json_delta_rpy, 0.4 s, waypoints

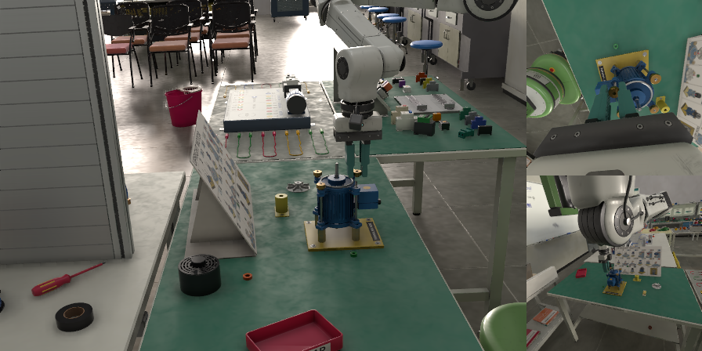R 661 183 911, 0 1 -100, 100 -1 0, 18. Base. Camera 866 1382 1369, 0 -93 -36, -100 2 -5

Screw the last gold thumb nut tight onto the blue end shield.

{"arm": {"position": {"x": 0.4, "y": -0.5, "z": -6.9}, "rotation": {"roll": -0.1, "pitch": -0.1, "yaw": 0.0}, "grip": 0.00}}
